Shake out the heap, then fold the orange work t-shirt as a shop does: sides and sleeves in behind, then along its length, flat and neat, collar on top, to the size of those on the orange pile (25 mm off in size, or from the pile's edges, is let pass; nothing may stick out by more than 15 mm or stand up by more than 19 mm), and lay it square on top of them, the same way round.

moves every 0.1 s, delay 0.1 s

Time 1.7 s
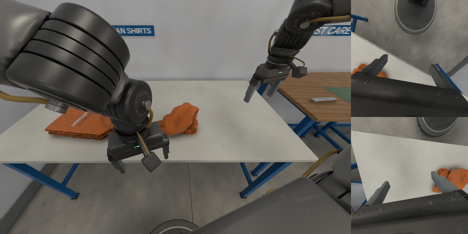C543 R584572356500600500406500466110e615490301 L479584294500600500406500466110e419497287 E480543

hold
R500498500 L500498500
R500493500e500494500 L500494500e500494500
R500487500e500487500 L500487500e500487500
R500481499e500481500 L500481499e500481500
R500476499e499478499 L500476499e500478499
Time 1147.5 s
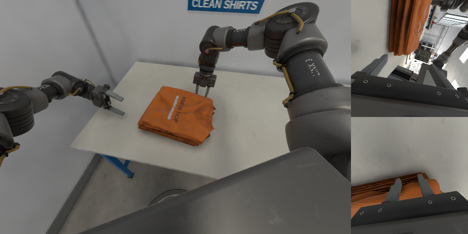C552 R538624386497600492595500468044e578531349 L438610352590530470529405490110e393559301 E482552

R498500494
R498500494
R498500494
R498499494
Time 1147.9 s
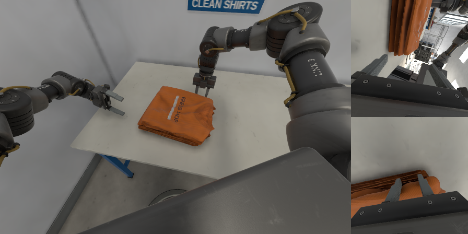C552 R537624384497600492595500468044e579531348 L438610352590530470529405490110e393559301 E482552

R498500494
R498500494
R499500495
R499500495
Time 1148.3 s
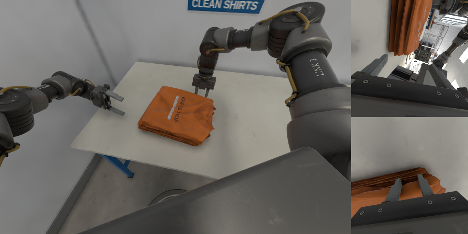C552 R536624382497600492595500468044e580531348 L438610352590530470529405490110e393559301 E482552

R499500496
R499500497
hold
hold
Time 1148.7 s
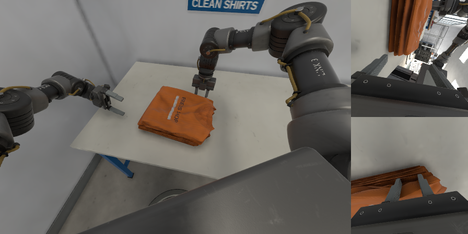C552 R536624381497600492595500468044e580531348 L438610352590530470529405490110e393559301 E482552

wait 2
R501499503
R502499506
R504500511
R505500514
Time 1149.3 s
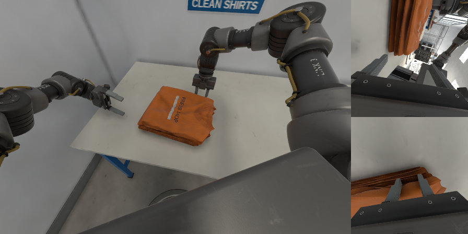C552 R537624383497600492595500468044e579531348 L438610352590530470529405490110e393559301 E482552

R505500516
R504499515
R503497511500500500500
R501494508
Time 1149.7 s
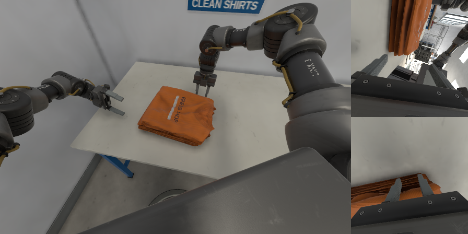C552 R539623389497600491595500468044e576532349 L438610352590530470529405490110e393559301 E482552

R499488506
R498483505
R497479504
R496478503
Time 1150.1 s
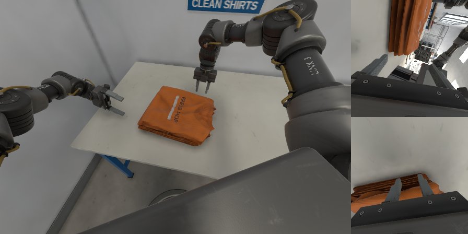C552 R538617391497600491595500468044e574529349 L438610352590530470529405490110e393559301 E482552

R495480503
R495484503501500500500
R494488503504500499500
R493490503507500497497
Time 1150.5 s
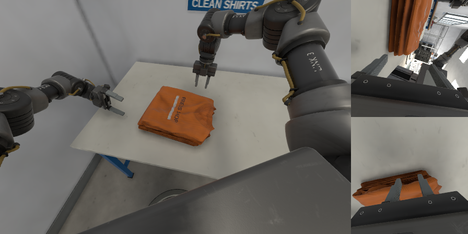C552 R536610393498600494595500468044e572525348 L438610352590530470529405490110e393559301 E482552

R491491502509500497497
R489491502510500497500
R488493501510500497500
R487493501509500497500
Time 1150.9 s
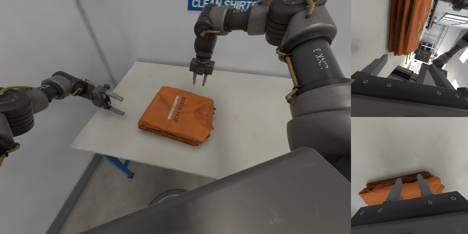C552 R532607393502600507595500468041e572521347 L438610352590530470529405490110e393559301 E482552

R485493501509500497500e491490497
R484493500509500497497
R482494499509500497500
R480494499510500497500
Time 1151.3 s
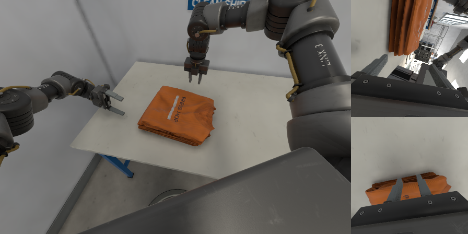C552 R525604394506598520595500468038e568517346 L438610352590530470529405490110e393559301 E482552

R479495498510500497500
R479496497509500497500
R480497497508500497500
R482498497507500497500
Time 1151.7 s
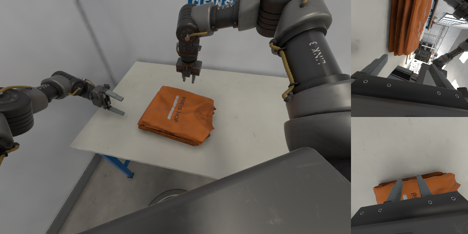C552 R516602393511594532595500468038e560516345 L438610352590530470529405490110e393559301 E482552

R486499498505500498500
R489500498504500499500
hold
hold
